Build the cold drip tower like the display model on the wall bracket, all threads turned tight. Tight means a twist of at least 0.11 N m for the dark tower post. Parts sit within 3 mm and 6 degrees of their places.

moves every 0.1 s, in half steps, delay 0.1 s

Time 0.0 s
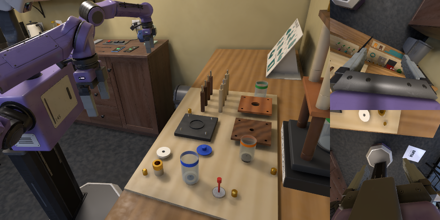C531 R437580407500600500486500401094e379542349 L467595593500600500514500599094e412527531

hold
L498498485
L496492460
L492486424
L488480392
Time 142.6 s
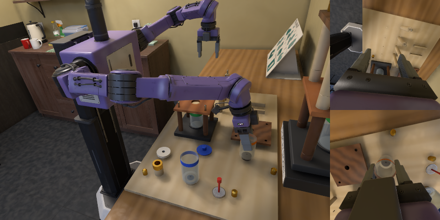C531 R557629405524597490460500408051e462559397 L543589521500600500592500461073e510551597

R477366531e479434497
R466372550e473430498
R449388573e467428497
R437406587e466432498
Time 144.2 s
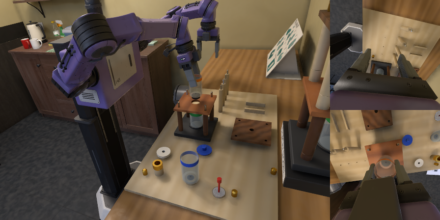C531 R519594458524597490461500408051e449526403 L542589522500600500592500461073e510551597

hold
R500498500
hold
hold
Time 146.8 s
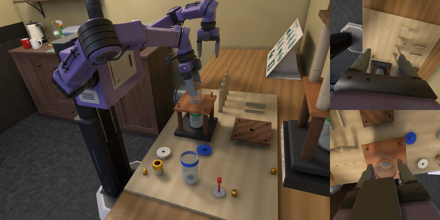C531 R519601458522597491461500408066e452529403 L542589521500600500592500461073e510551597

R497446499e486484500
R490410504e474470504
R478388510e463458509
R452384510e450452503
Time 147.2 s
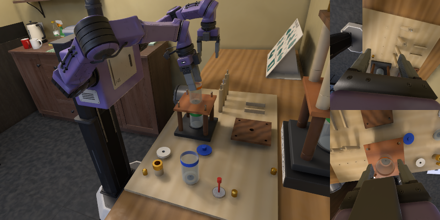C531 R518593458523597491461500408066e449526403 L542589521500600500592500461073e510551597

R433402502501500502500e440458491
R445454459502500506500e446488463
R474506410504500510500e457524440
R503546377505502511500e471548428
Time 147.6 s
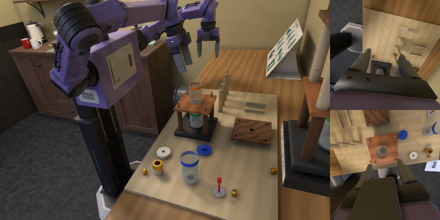C531 R509575458522597491461501408066e440519401 L542589522500600500592500461073e510551597

R517564371505502511500e479558430
R522568375504500510500e483560440
R521566380503500508500e486560448
R521566380503500508500e485558455
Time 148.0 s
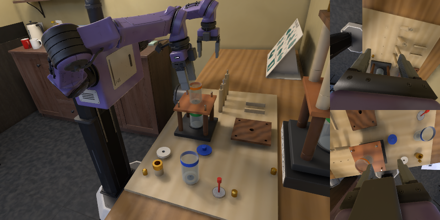C531 R511585435516599494460501408066e435529388 L543589521500600500592500461073e510551597

R521566377503500508500e490556462
R522568375504500510500e494554468
R523566376504500510500e498550475
R523564376503500508500e504548481
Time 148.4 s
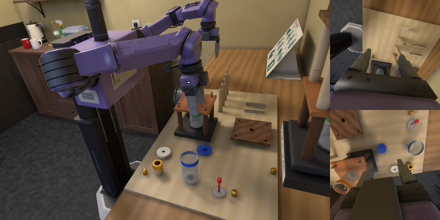C531 R515597413510599497461501408066e433539381 L542589521500600500592500461073e510551597

R523564379503500508500e510546486
R523564379503500508500e518546491
R523566379503500508500e524546497
R521576387502502506500e528550499
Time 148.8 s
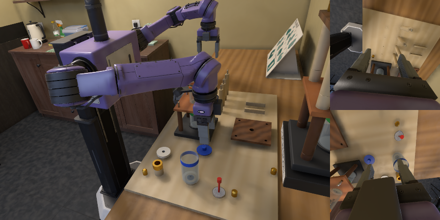C531 R520609391504600499461501408066e435548378 L542589521500600500592500461073e510551597

R519586403502502506500
R514584436
R508570469
R505542492
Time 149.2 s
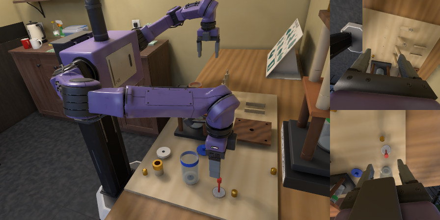C531 R523624373499600501460501409066e440557378 L542589521500600500592500461073e510551597

hold
hold
R500500500
hold
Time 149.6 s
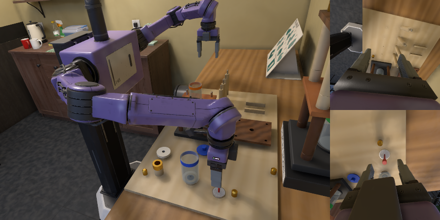C531 R523629372500600501460501408066e441559378 L542589521500600500592500461073e510551597

R500502500500500500466
R501510502498498501500
R503520501
R503526501
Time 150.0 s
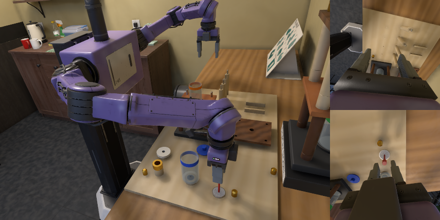C531 R524630372500600500460500408032e441559378 L542589521500600500592500461073e510551597

R503526501
R501516502
hold
hold
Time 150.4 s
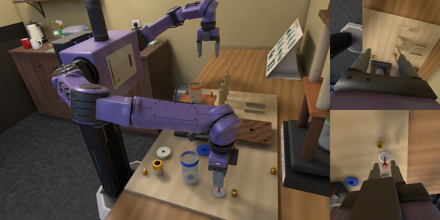C531 R524634372499600500461500408032e443561379 L542589521500600500592500461073e510551597

R500500500
hold
R500500500500500500468
R500500500
hold
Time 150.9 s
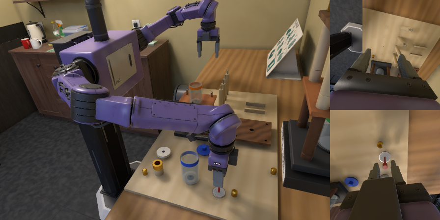C531 R524635372499600500461500408031e442561379 L542589521500600500592500461073e510551597

hold
R500496500
R499474506
R498448515e489480498
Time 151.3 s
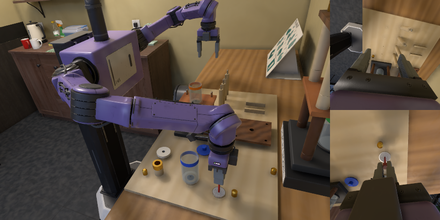C531 R524634372499600500461500408013e443561379 L542589521500600500592500461073e510551597

R496424550e485466498
R494416584e487458501
R493410609500500500500e491446508
R494410618e497446514
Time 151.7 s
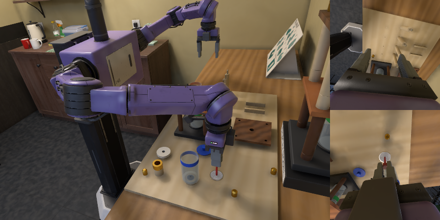C531 R523621382500600500460500408013e440555379 L542589521500600500592500461073e510551597

R493412619e503446519
R493412619e509446525
R493412619e512444530
R493410619e516442537
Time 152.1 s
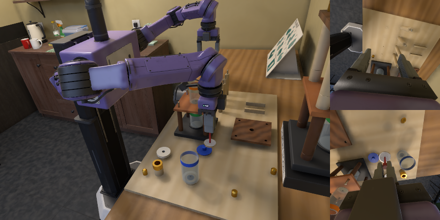C531 R522605403500600499460500408013e440546382 L542589521500600500592500461073e510551597

R492410621e518442543
R492412621e519442549
R493412619e521442555
R493412616e520442561
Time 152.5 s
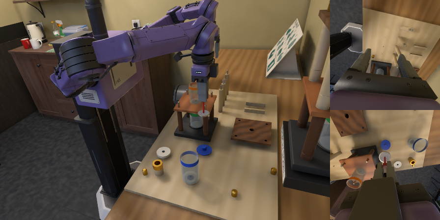C531 R520589425500600499460500408013e443535389 L542589521500600500592500461073e510551597

R493410616e519444566
R491416617e519450571
R493442619e522460569
R494478613e524474560
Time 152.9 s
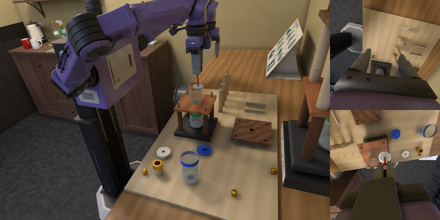C531 R519573446500600500460500408013e446525401 L542589521500600500592500461073e510551597

R496520579e523494535
R499546539e517510508
R501542509
hold
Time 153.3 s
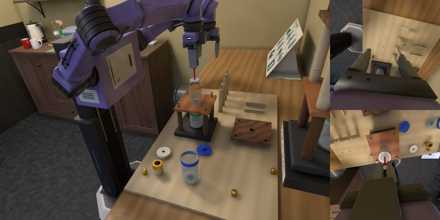C531 R518577459500600499460499408013e450522409 L542589522500600500592500461073e510551597

R499504498
hold
R498500501
hold
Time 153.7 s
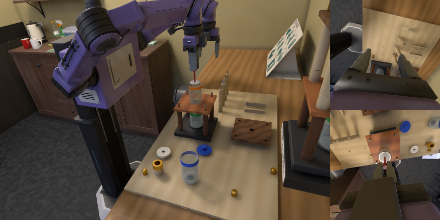C531 R518578459500600500460500408013e451523408 L542589521500600500592500461073e510551597

hold
R501502497
R499508498
R500516500
